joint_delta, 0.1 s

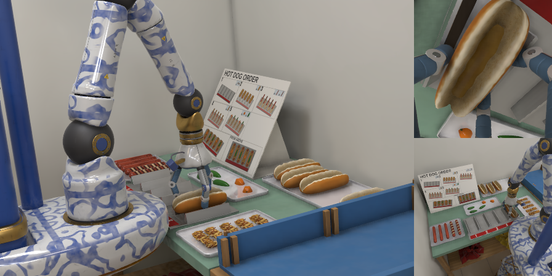R joints -16 14 -4 142 2 24 -80, 332 63 41, -1 0 -100, -2 100 0, 60, tips 0 -42 147, 31 19 146, -31 19 146. Torso joints 547. Base. Camera -297 -1445 609, 39 89 -24, 90 -43 -9

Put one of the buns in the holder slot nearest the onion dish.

R495501500498499500506509t500497500i508503501m492503501 B500500500
